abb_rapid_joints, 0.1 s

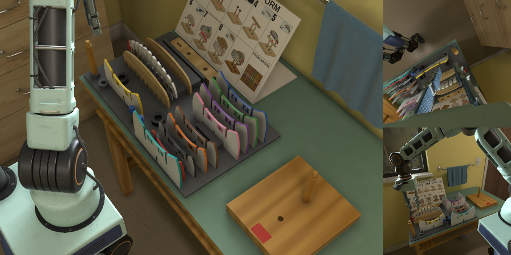R joints -46 36 12 82 -8 64 76, 356 458 258, 0 -1 -100, 27 96 -1, 38. Torso joints 379. Base. Camera -65 -584 1195, 36 49 -80, 80 -60 -1
MoveAbsJ [-46.5,36.0,12.2,81.5,-8.0,63.7,75.6], vmax, fine, tool0;
g_MoveTo 38.4;
Set_torso [378.7];
Set_base [0.0,0.0,0.0];

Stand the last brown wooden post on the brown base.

MoveAbsJ [-49.8,41.1,12.0,76.4,-8.7,63.4,78.4], vmax, fine, tool0;
